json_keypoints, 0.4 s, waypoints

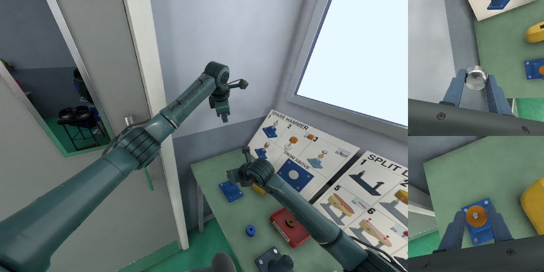R 532 -76 118, 58 23 -78, 38 -93 0, 37. L 659 -19 338, 47 -19 -86, -88 -13 -45, 32. Base. Camera 118 10 590, 83 9 -55, 11 -99 0
{"right": {"points": [462.5, -103.9, 211.9, 520.9, -49.8, 117.8, 542.2, -102.3, 117.9]}, "left": {"points": [603.1, 4.2, 441.8, 636.0, -22.5, 326.5, 682.4, -15.9, 350.2]}, "base": [0.0, 0.0, 0.000]}

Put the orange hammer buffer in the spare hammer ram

{"right": {"points": [459.9, -104.7, 214.3, 516.7, -46.4, 120.2, 541.5, -107.3, 120.4]}, "left": {"points": [601.5, 3.2, 439.8, 638.0, -22.7, 326.5, 675.7, -17.2, 345.4]}, "base": [0.1, 0.1, 0.000]}
